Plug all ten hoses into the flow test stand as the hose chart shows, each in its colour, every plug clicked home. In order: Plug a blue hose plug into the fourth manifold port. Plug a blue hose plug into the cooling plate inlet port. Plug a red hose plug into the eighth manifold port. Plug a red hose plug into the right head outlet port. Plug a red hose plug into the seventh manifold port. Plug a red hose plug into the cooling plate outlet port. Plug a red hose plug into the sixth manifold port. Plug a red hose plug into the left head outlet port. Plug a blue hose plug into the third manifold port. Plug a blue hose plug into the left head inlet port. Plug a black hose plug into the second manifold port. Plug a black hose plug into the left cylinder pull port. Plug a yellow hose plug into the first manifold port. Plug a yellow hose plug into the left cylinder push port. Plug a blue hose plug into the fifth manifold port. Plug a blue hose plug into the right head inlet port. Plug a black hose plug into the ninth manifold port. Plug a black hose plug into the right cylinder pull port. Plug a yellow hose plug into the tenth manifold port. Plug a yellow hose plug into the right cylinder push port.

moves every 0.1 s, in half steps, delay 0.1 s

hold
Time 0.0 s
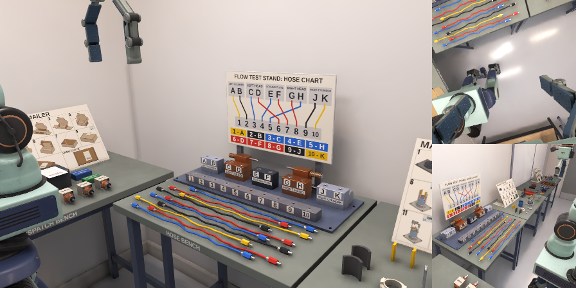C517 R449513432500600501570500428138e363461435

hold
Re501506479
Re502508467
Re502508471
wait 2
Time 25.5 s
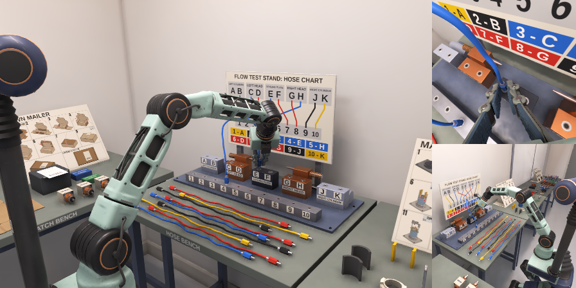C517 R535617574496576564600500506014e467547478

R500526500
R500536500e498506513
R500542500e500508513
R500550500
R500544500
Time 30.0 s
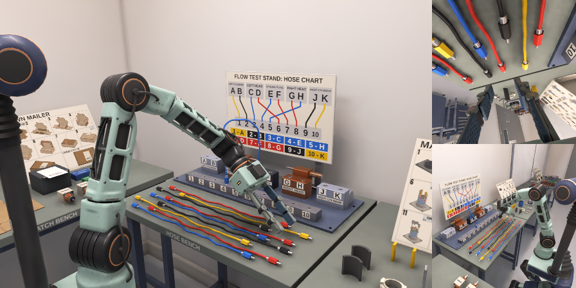C517 R539627476554567449568500573047e444533465

R507540503500492500500
R507544503500494500500
R504538502
R500530500
R500520500
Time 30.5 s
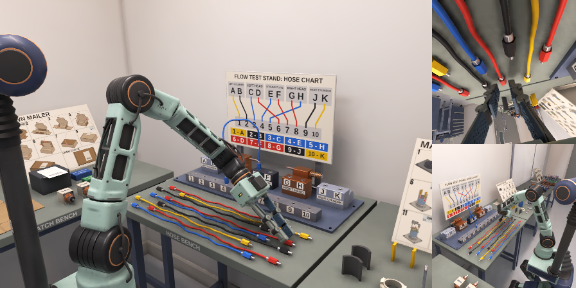C517 R540637476556567451565500576023e446535469

R500512500
hold
hold
R500500500500500500476
hold
hold
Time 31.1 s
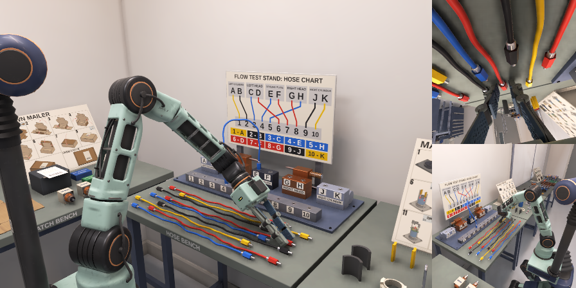C517 R541639476557567451565500576021e447535471

hold
hold
hold
hold
hold
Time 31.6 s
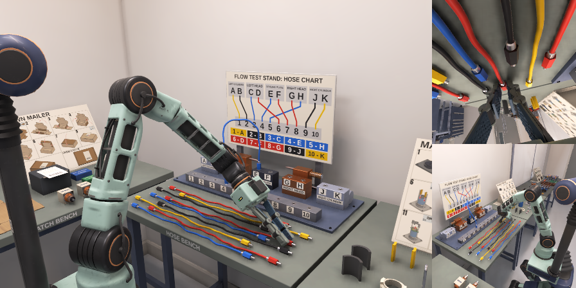C517 R541639476557567451565500576014e447535471

R501472503506506507500
R503446508512514512500
R507434519526530524500
R508434535539544534500
R507444545551550537500
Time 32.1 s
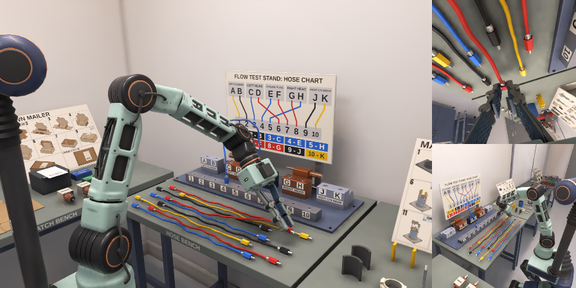C517 R541628480539580454577499564014e448534466

R505454549559552535500
R505464551563550530500
R504470553565552522500
R501476558566552516500
R498480565568552510500
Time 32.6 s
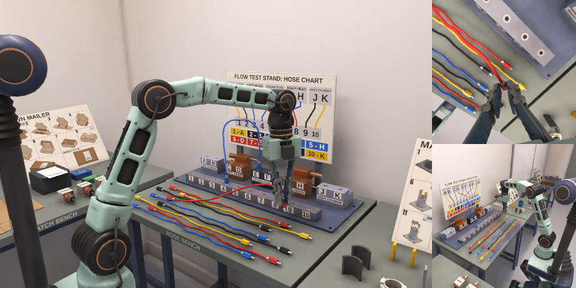C517 R542616494501600499598499520014e460537462

R497488581570552502500
R497498591566552496500
R498514588557546492500
R501528578549538490500
R504536553536528490500
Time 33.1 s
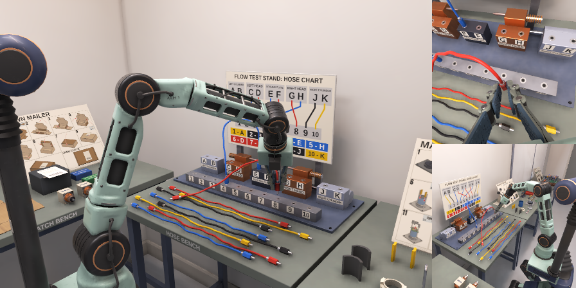C517 R542616517514584553597500475014e454532452

R505536531521520492500
R503524512511510496500
hold
hold
hold
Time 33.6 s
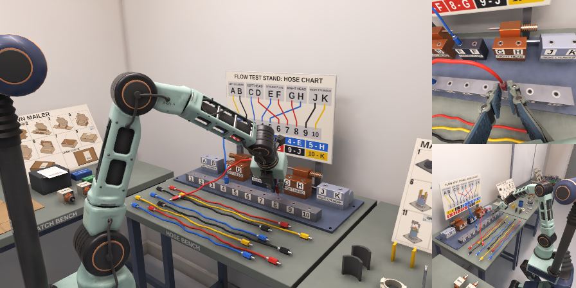C517 R543622522525574562593500463014e452531450

hold
hold
hold
hold
hold
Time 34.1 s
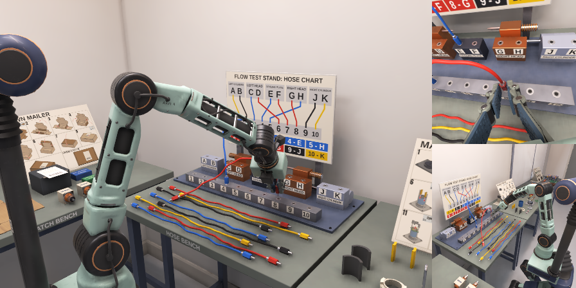C517 R543622523525574562593500463014e452531450

hold
R501506503
R505510504
R505510503
R502506501
R500506500
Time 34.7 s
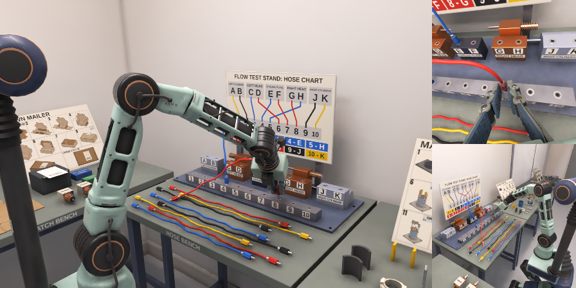C517 R544623523524574562593500463014e453531451

R500508500
R500512500
R500516500
R498526499
R500536500
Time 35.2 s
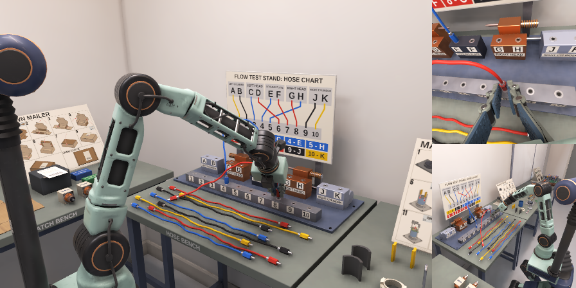C517 R544625523525574563593500463014e454532451

R500538500
R500540500
hold
hold
R499518502
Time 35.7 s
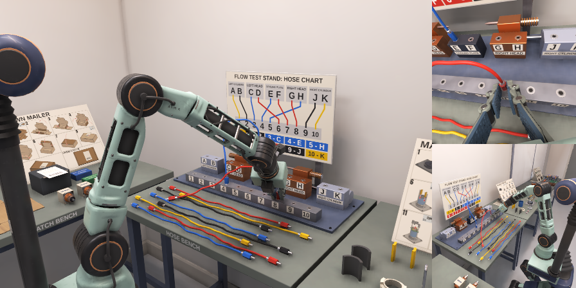C517 R544628523526572564593500463014e456532452

R499506502
R500498500
R498492499
R498494499
R498498499
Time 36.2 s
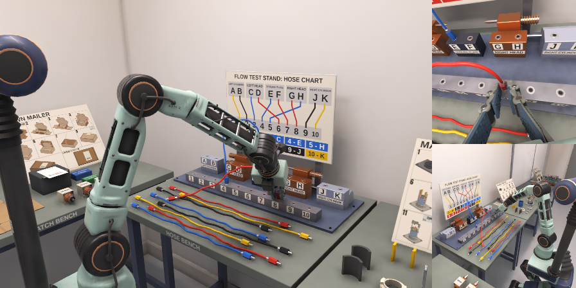C517 R544628523525575562593500463014e455532452

R498500499
hold
hold
R498500499500500500510
R498500499500500500508
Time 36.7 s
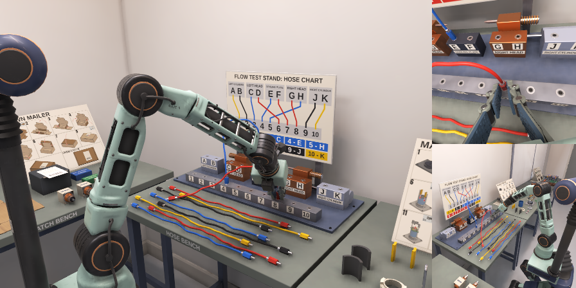C517 R544628523525574562593500463014e455532452

hold
hold
R494488493499502502500
R484468477497504501500
R463454476491508505524
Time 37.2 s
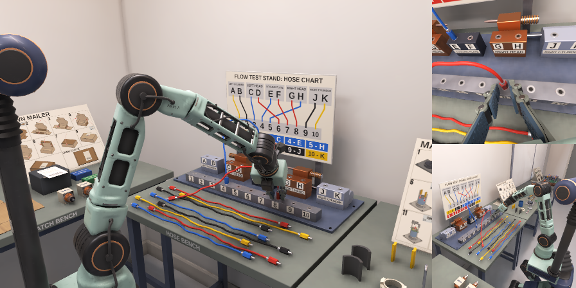C517 R542626522525575562593500462022e451531450

R439454489480516510500
R422458501473524514500
R420464511470528517500
R421474522469530519500
R418480532468532520500
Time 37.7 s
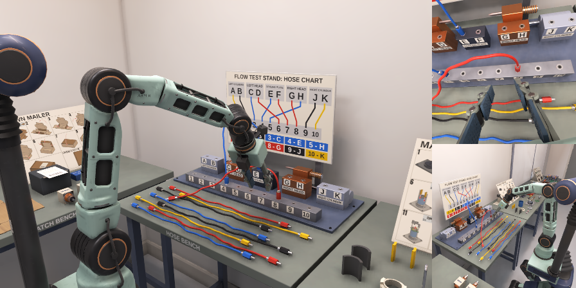C517 R526615520525587543585501448046e438527444

R404480539465536528500
R389482547462542537500
R381492554462546542500
R380500558466546544500
R380510561472542544500
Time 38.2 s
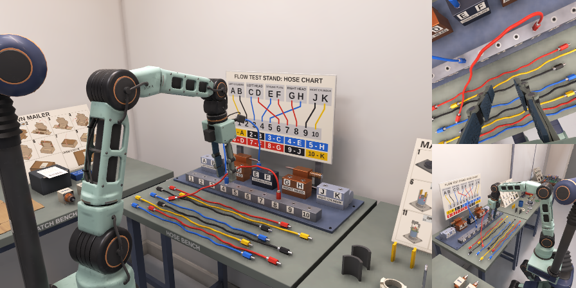C517 R495610533503600502557500418046e443532463

R379518564478540547500
R382528566481540549500e523542582
R388534564484538548500
R403540556489534541500
R419544544493530539500
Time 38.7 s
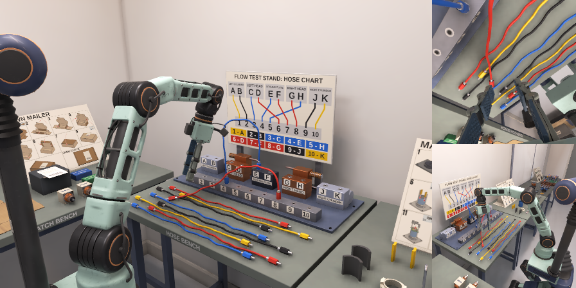C517 R464617550460591490523499403046e449542482

R449546529496524531500
R475544515500518522500
R491526505501510512500
R497508501
hold
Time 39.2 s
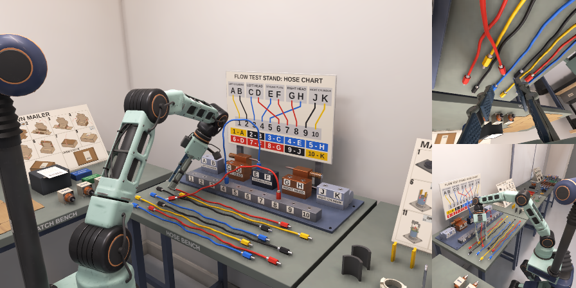C517 R455626555442581496507500400046e452545485

hold
R502522496500502513476
R503542495499504526500
R504548495500502520500
R500538496
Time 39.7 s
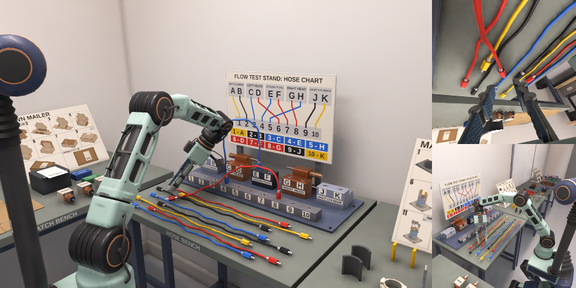C517 R455631554434575496505500400036e456548487

R499528497500500500500
R503522499
R502512501
R500506500
hold
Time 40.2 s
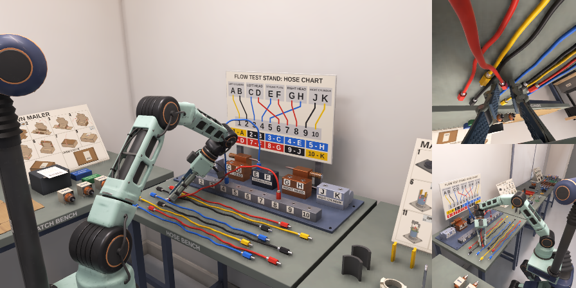C517 R455638554432573497505500400022e458550489

hold
R500498500500500500477
hold
hold
hold
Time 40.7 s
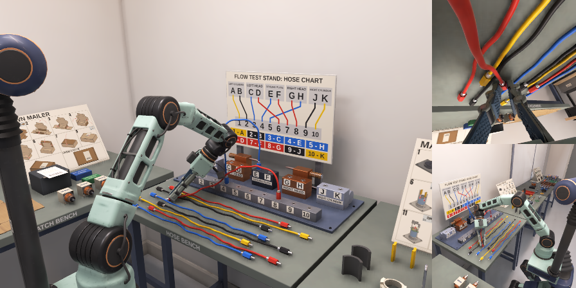C517 R455638554432573496505500400015e458550489

hold
hold
hold
hold
R504474497501500494500
R512446494501498485500
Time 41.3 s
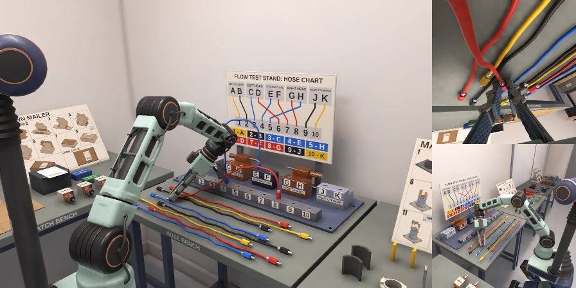C517 R455638554432573497505500400014e458550489

R534430481501496470500
R560430467503494457500
R585434456504494444500
R601448455505492438500
R615460468507492435500
